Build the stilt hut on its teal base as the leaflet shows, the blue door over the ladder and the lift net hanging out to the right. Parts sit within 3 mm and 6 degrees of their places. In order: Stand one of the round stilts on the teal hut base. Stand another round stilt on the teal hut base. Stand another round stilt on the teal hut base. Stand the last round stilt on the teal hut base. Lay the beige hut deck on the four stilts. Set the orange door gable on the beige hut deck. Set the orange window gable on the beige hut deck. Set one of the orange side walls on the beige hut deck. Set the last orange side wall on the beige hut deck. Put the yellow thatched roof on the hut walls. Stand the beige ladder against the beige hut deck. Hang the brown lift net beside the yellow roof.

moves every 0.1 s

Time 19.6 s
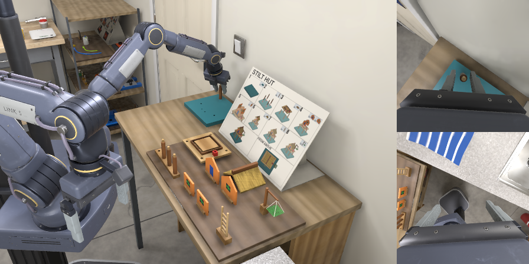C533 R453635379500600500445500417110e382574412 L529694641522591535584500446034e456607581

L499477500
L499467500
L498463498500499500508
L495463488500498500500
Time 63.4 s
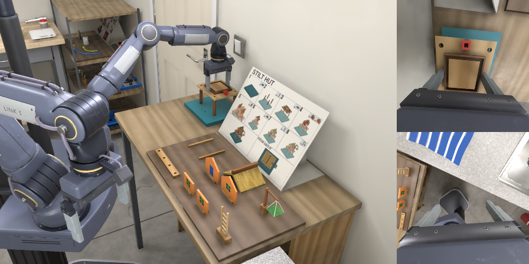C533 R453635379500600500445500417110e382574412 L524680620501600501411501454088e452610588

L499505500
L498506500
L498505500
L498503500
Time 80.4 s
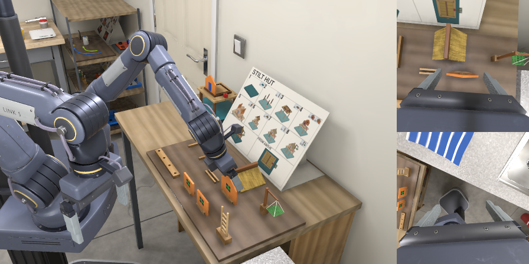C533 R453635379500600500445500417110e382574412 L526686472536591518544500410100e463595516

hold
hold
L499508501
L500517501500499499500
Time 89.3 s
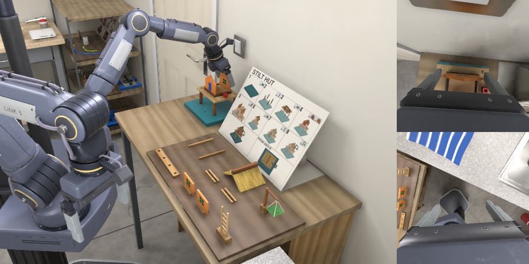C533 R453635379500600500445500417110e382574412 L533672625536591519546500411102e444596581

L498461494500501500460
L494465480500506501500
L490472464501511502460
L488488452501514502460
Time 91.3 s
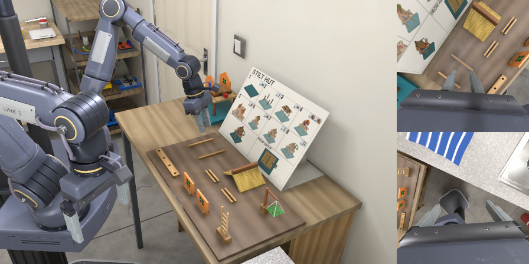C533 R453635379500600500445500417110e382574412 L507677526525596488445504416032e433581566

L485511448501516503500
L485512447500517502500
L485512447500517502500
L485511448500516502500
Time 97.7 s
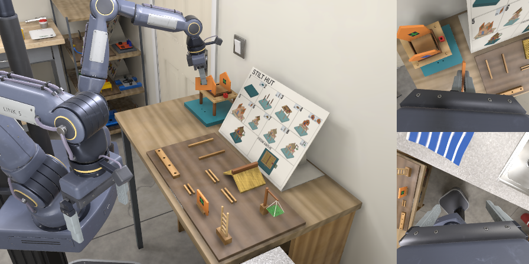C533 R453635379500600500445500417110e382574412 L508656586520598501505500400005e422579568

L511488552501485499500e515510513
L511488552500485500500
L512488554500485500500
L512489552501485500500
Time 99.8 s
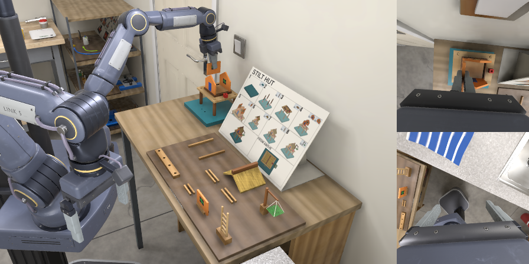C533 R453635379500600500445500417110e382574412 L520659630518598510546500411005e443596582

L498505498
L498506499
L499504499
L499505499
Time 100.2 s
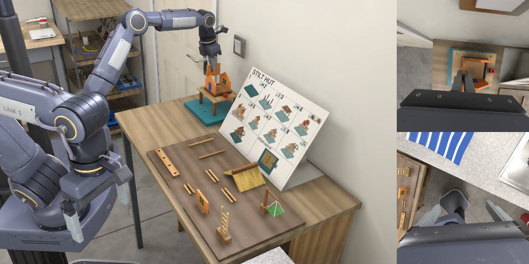C533 R453635379500600500445500417110e382574412 L519662629519598509545500411005e442596582

L499505499
L499503500
L499501500
hold
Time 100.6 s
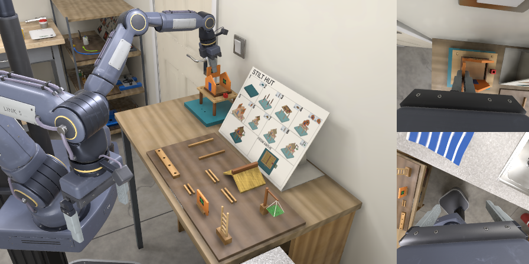C533 R453635379500600500445500417110e382574412 L519663629519598510546500411005e442596582

hold
L499507499
L499515499
L499519500
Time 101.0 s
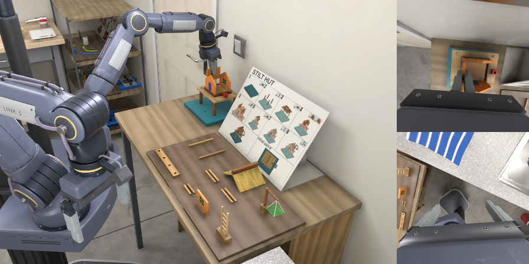C533 R453635379500600500445500417110e382574412 L519667629519598509545500411005e443597583

L499518500
L498512499
L498507500
L499504500
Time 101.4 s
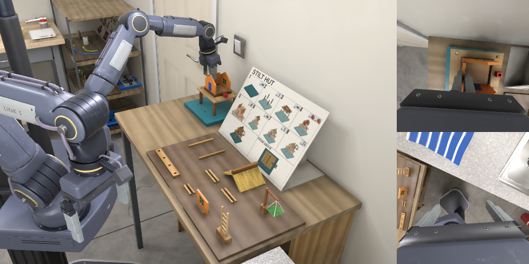C533 R453635379500600500445500417110e382574412 L519673629519598510546500411005e443598584

L499504499
L499504499
L499505500
L499504500
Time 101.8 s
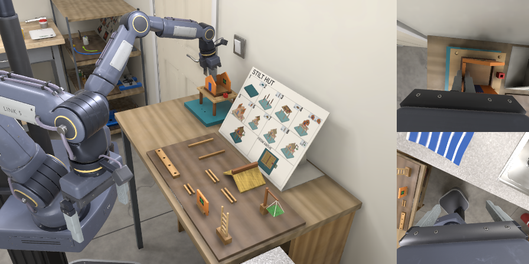C533 R453635379500600500445500417110e382574412 L519675629519598509546500411005e444598584

L499503500
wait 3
L499500499500500500515
hold
hold
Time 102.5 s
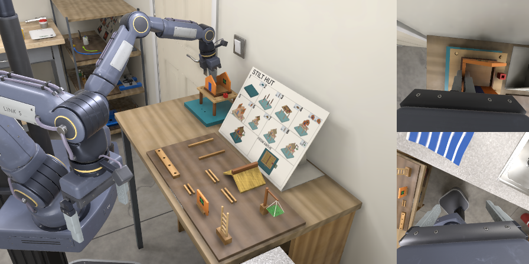C533 R453635379500600500445500417110e382574412 L519676629519598510546500411005e444599584

hold
hold
hold
hold
hold
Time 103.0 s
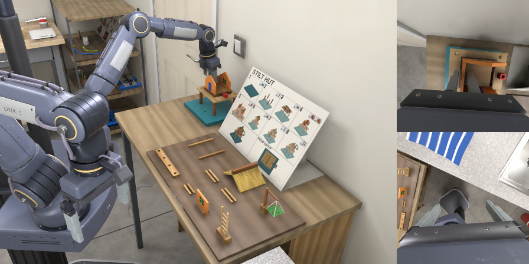C533 R453635379500600500445500417110e382574412 L519676629519598509546500411020e444599584

L499488500
L499476499500500500512
L499463498
L498458494500501500500
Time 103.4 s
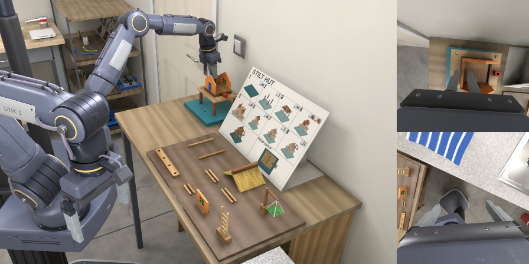C533 R453635379500600500445500417110e382574412 L519668629519598509546500411020e443597583

L498457482500505500500
L497464469500508500500
L496479455500511500500
L495497448500513500500
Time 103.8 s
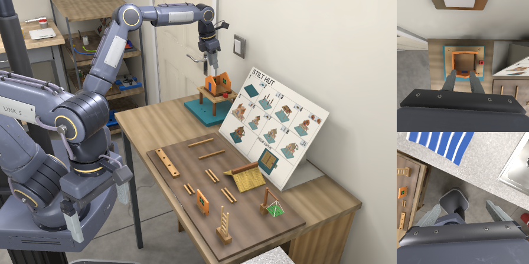C533 R453635379500600500445500417110e382574412 L518653617520598507536500407032e437589577

L495507446500515500500
L496510445500515500500
L495510443500515500500e486490492
L495510445499514500500
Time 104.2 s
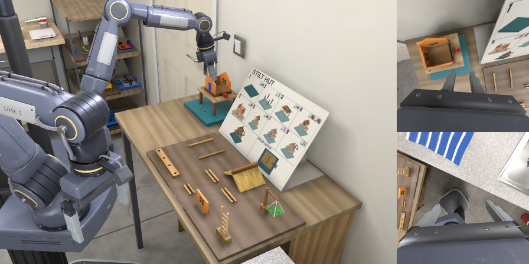C533 R453635379500600500445500417110e382574412 L517657593521598504515500401032e430583572

L495510446499514500500
L495510445500514500500
L494510444500515500500
L495510444499515500500
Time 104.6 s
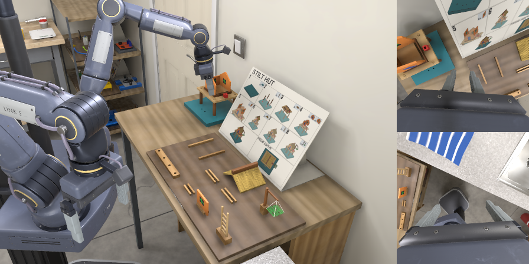C533 R453635379500600500445500417110e382574412 L515662570521598499493500400032e428581569

L495510446499514500500
L495510445500514500500
L494510446500514500500
L494510445500515500500
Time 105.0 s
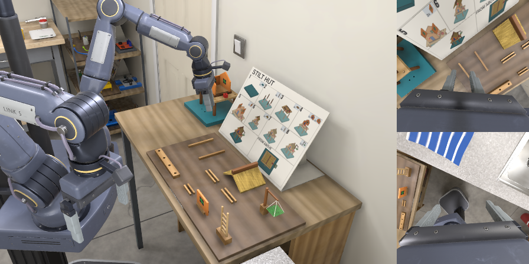C533 R453635379500600500445500417110e382574412 L513667546520598495473500404032e430580566

L495510445499515500500
L495510446499514500500
L495510445500514500500
L494510445500514500500e524507491
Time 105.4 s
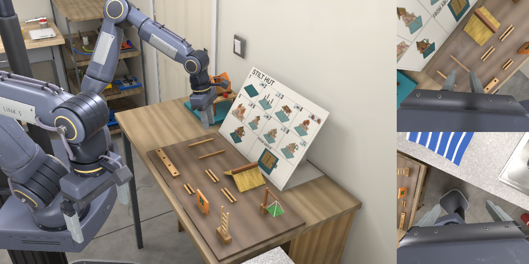C533 R453635379500600500445500417110e382574412 L511671523518598490452500412032e437582563

L494510446500514500500
L494510446499515500500
L495510446499515500500
L495510446500514500500
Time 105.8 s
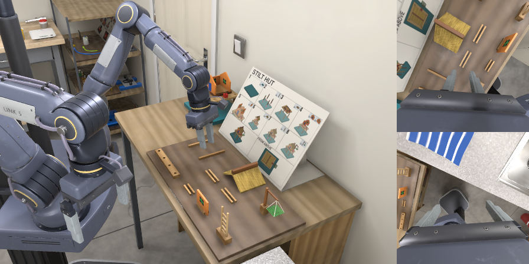C533 R453635379500600500445500417110e382574412 L509676499516598486435500424032e449585557

L494510445500514500500
L494510446499514499500
L494510445499515499500
L495510448500514500500
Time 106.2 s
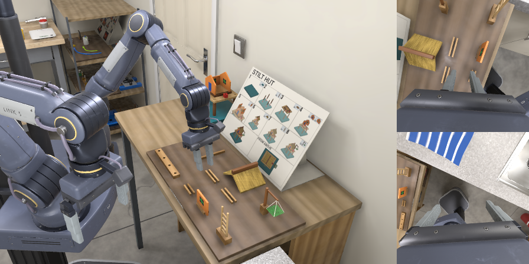C533 R453635379500600500445500417110e382574412 L506681476513598483420500440032e460590545

L495511452500513500500
L495512459499511500500e519517475
L496512472499508500500e515515482
L498510486500504499500
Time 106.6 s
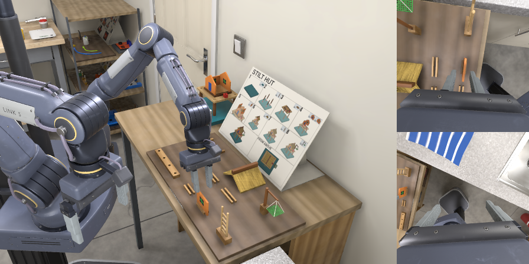C533 R453635379500600500445500417110e382574412 L505686458509598482411500454032e468597533

L499505494
hold
L499499501
hold
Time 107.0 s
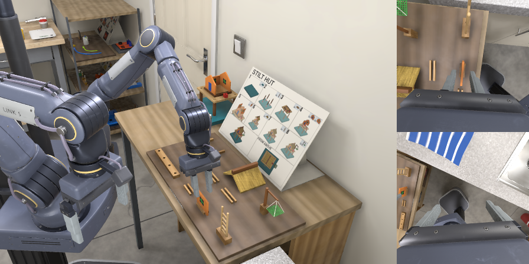C533 R453635379500600500445500417110e382574412 L505688456510598482411500455032e468598531

hold
hold
L499499502
L499500503
hold
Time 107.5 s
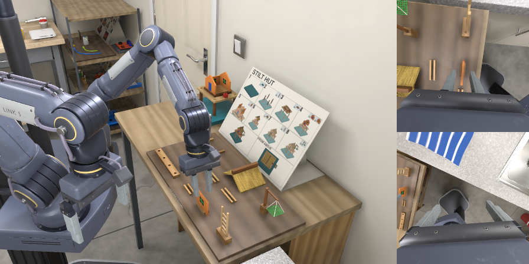C533 R453635379500600500445500417110e382574412 L505688457510598482411500455032e468597532

hold
L499499501
hold
L499503501
L499511501
L499517501500501500500
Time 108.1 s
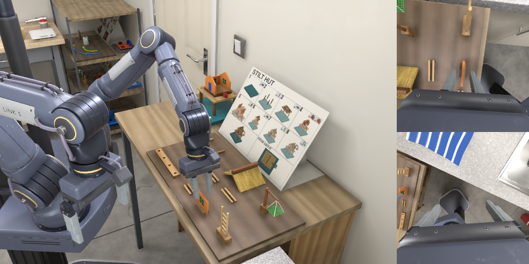C533 R453635379500600500445500417110e382574412 L504691457510598482411500455032e469598531

L499518501
L499516501
L499512501
L499508501
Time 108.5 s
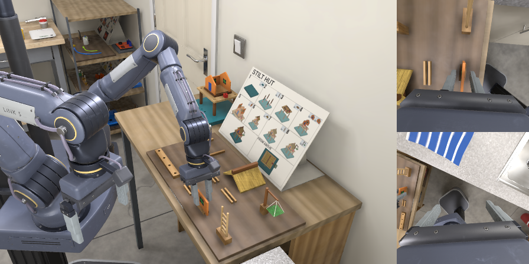C533 R453635379500600500445500417110e382574412 L505697457510598482410500456032e471601530

hold
hold
L499499501500500500468
hold
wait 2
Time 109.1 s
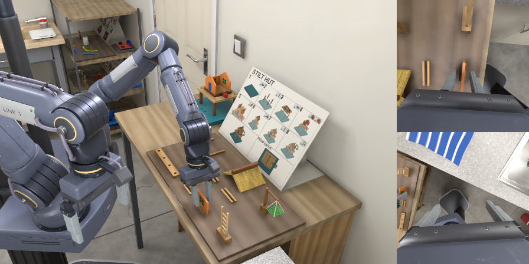C533 R453635379500600500445500417110e382574412 L505698457509598482410500456027e471601530

hold
hold
hold
hold
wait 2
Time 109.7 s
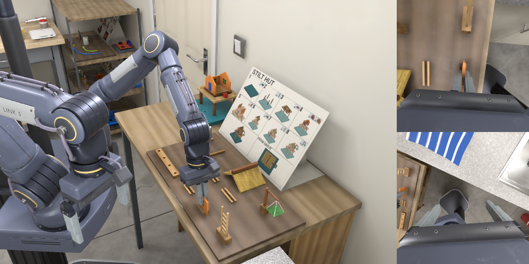C533 R453635379500600500445500417110e382574412 L505698457509598482410500456005e471601530

L499491501
L499482502
L500477510500497500500
L503478521500494500500
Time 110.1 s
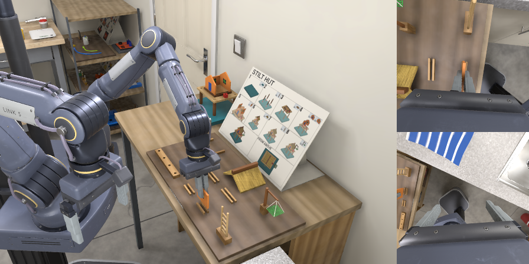C533 R453635379500600500445500417110e382574412 L505691459510598482412501453005e469598532

L505481537500490500500
L507484548500486500500
L507486554500484500500e481487535
L507488555500484500500e480489533
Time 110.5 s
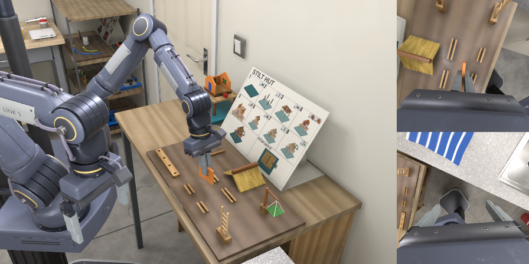C533 R453635379500600500445500417110e382574412 L509684482514598484425500434005e459591548

L507489554500485500500e479489528
L508488554500485500500
L508488554500484501500
L507489554500484501500
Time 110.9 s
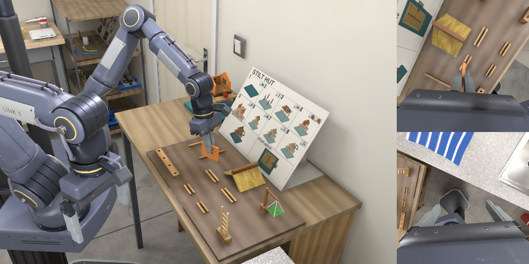C533 R453635379500600500445500417110e382574412 L512680502516598487440499420005e452587556

L507488553500485500500
L507488554501484500500
L507488554501484500500
L507488554500484500500
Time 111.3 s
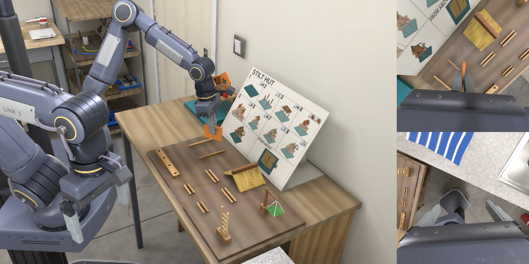C533 R453635379500600500445500417110e382574412 L516675525519598492460500408005e443584562

L508488555500484500500
L507488555500484500500
L507488554501485500500
L507488554501485499500
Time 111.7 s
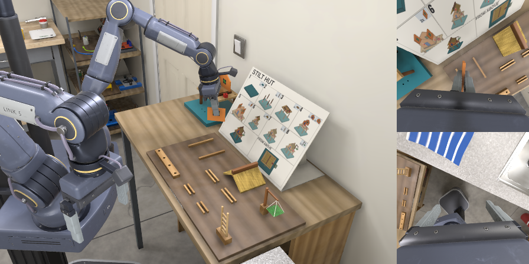C533 R453635379500600500445500417110e382574412 L519670549520598496482500402005e437583566

L507488553500484500500
L507489553500484500500
L507489553501484500500
L506488553501485500500
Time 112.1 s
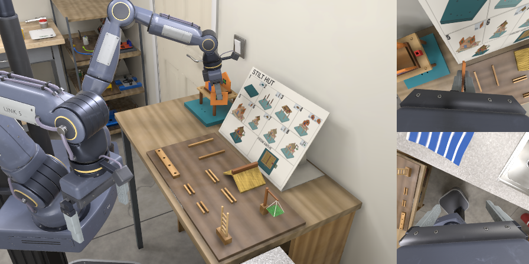C533 R453635379500600500445500417110e382574412 L523665572520598501506500400005e436584569

L506488554500484500500
L506488553500484499500
L507488554500484499500e509511512
L506489552501485500500
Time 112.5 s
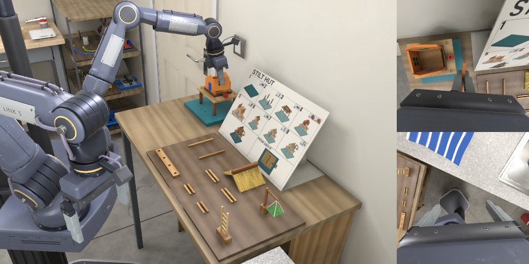C533 R453635379500600500445500417110e382574412 L526660595520598506529500404005e439587573

L505491549501486500500
L505493541500488500500
L503498530500491500500
L502503518501495500500
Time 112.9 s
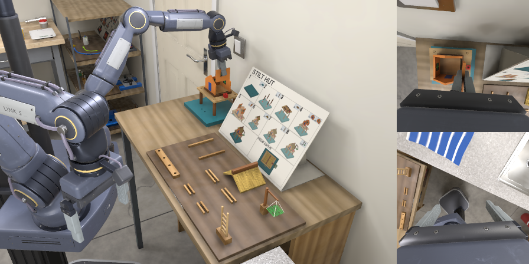C533 R453635379500600500445500417110e382574412 L529659610518598509544500410005e445593577

L500502508501497499500
hold
L499499499500500500500
L499499499
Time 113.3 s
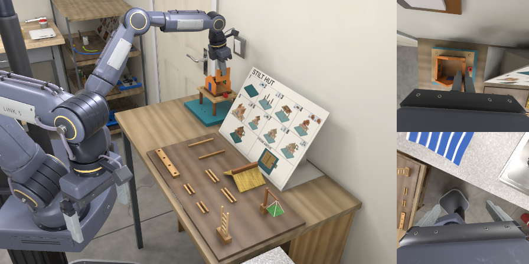C533 R453635379500600500445500417110e382574412 L529659612518598509545500411005e445594577

hold
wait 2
L499499499
L499499498
hold
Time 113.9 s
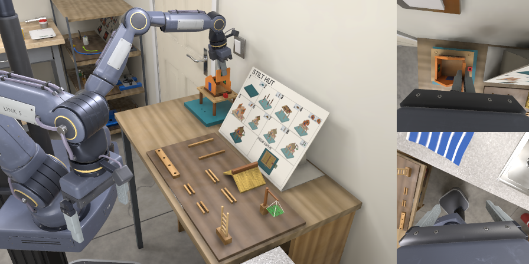C533 R453635379500600500445500417110e382574412 L529659611518598509545500411005e446594577

hold
hold
L499502499
L499505499500500499500
L499506500
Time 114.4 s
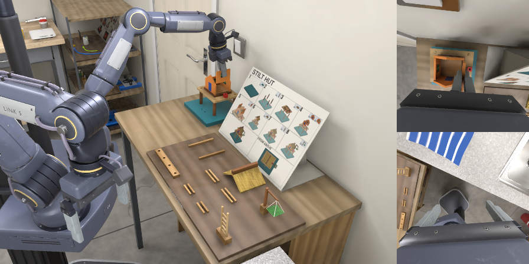C533 R453635379500600500445500417110e382574412 L529661611519598509545500411005e445594577

L499504500
L498505500
L498506500
hold
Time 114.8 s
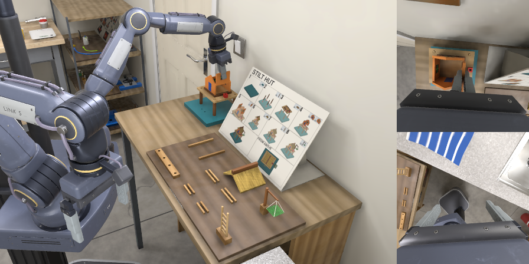C533 R453635379500600500445500417110e382574412 L529663611519598509545500411005e445594577

hold
L499499499
hold
L499500500
L499507500
L499515500
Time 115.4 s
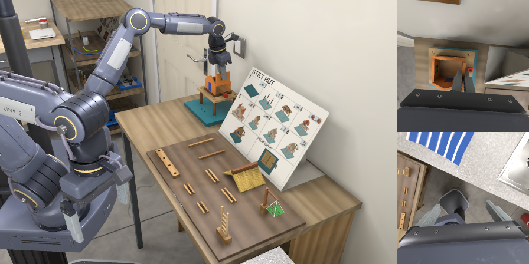C533 R453635379500600500445500417110e382574412 L529665611519598509545500411005e446594578

L499519500
L499518500
L499512499
L499507499
